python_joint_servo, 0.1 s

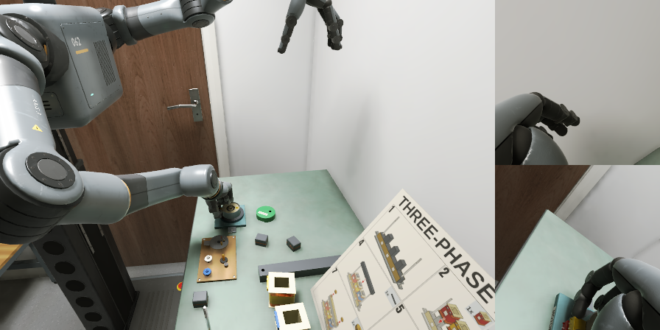R joints 31 60 -82 117 34 -23 4, 391 -72 27, 9 4 -100, 27 96 6, 3, tips 17 32 107, 25 58 109, 6 45 63, -13 42 57. L joints 95 21 -50 62 -127 92 -128, 631 -109 485, 0 -1 -100, -100 0 0, 96, tips 17 13 122, 29 -106 123, 6 -107 125, -18 -107 121. Torso joints 770. Camera 450 -728 550, 4 87 -49, 100 -8 -6
right.servo_j([0.541, 1.055, -1.437, 2.038, 0.589, -0.397, 0.074])
right.gripper.move(0.003)
right.move_thumb(0.017, 0.032, 0.107)
right.move_index(0.025, 0.058, 0.109)
right.move_middle(0.006, 0.045, 0.063)
right.move_ring(-0.013, 0.042, 0.057)
left.servo_j([1.654, 0.371, -0.866, 1.078, -2.223, 1.599, -2.228])
left.gripper.move(0.096)
left.move_thumb(0.017, 0.013, 0.122)
left.move_index(0.029, -0.106, 0.123)
left.move_middle(0.006, -0.107, 0.125)
left.move_ring(-0.018, -0.107, 0.121)
torso.move(0.770)

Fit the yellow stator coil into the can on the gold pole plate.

right.servo_j([0.540, 1.054, -1.437, 2.038, 0.587, -0.398, 0.074])
right.gripper.move(0.000)
right.move_thumb(0.019, 0.041, 0.104)
right.move_index(0.024, 0.049, 0.104)
right.move_ring(-0.013, 0.043, 0.056)
left.servo_j([1.654, 0.372, -0.866, 1.080, -2.223, 1.599, -2.228])
